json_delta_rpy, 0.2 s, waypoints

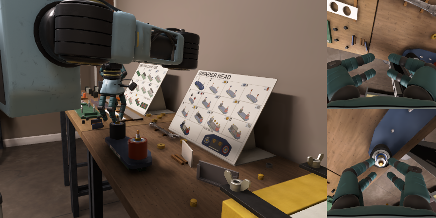R 330 111 112, 1 0 -100, -88 -47 -1, 26, tips 18 -21 131, 19 22 131, -19 21 131, -19 -20 131. L 422 262 205, 0 -1 -100, 2 -100 1, 24, tips 19 20 109, 19 -20 109, -19 -19 109, -19 20 109. Base. Camera -129 -654 334, 66 72 -21, 74 -67 3

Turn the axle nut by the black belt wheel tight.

{"right": {"position": {"x": -7.9, "y": -8.2, "z": 0.5}, "rotation": {"roll": 0.0, "pitch": 0.1, "yaw": 37.0}, "thumb": {"thumb_x": 0.0, "thumb_y": 0.1, "thumb_z": 0.0}, "index": {"index_x": 0.0, "index_y": 0.3, "index_z": -0.7}, "middle": {"middle_x": 0.0, "middle_y": -0.2, "middle_z": -0.5}, "ring": {"ring_x": 0.0, "ring_y": -0.9, "ring_z": -0.1}}, "left": {"position": {"x": 0.1, "y": 0.0, "z": 0.0}, "rotation": {"roll": 0.1, "pitch": 0.0, "yaw": 0.0}, "thumb": {"thumb_x": 0.0, "thumb_y": 0.3, "thumb_z": 0.0}, "index": {"index_x": 0.0, "index_y": -0.2, "index_z": -0.1}, "middle": {"middle_x": 0.0, "middle_y": 0.1, "middle_z": 0.1}, "ring": {"ring_x": 0.0, "ring_y": -0.1, "ring_z": 0.1}}, "base": {"forward": -0.2, "left": 0.1, "turn_left": 0.0}}
